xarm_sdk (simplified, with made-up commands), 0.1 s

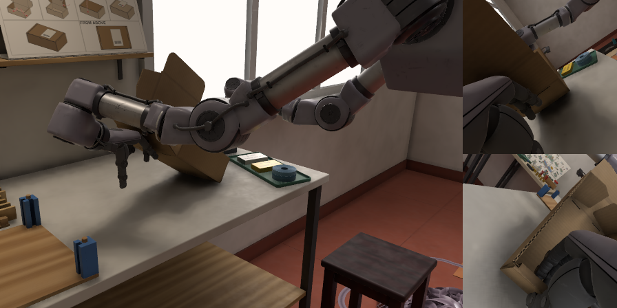R 584 -77 38, 14 19 -97, -2 98 19, 6, tips 16 34 124, 21 55 123, 5 55 121, -12 43 56, -28 40 51. L 601 209 110, 1 -38 -92, -2 92 -38, 93, tips 16 10 124, 26 -104 125, 5 -92 128, -11 -40 66, -27 -37 59. Base. Camera -109 931 472, 50 -81 -31, -85 -53 3
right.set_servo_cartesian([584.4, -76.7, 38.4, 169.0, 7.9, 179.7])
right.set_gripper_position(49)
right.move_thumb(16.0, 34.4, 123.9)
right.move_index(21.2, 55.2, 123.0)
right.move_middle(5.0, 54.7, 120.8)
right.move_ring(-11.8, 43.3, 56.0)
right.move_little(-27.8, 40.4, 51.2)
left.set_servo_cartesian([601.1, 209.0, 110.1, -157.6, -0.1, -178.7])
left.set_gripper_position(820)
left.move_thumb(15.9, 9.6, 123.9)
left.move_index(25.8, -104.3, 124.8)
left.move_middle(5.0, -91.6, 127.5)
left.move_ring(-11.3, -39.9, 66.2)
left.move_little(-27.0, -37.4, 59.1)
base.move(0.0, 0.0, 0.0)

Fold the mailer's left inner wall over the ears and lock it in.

right.set_servo_cartesian([581.6, -74.8, 30.6, 173.2, 7.2, 180.2])
right.set_gripper_position(0)
right.move_thumb(21.4, 76.7, 101.5)
right.move_index(20.2, 37.8, 115.2)
right.move_middle(5.0, 39.8, 115.1)
right.move_ring(-11.6, 43.0, 56.8)
right.move_little(-27.5, 40.2, 51.7)
left.set_servo_cartesian([600.9, 206.6, 111.4, -158.0, 0.0, -178.8])
left.set_gripper_position(849)
left.move_thumb(15.0, 12.1, 122.9)
left.move_index(25.7, -105.4, 124.9)
left.move_middle(5.0, -113.6, 123.5)
left.move_ring(-11.2, -39.9, 66.4)
left.move_little(-26.9, -37.5, 59.5)
base.move(0.0, 0.1, 0.0)
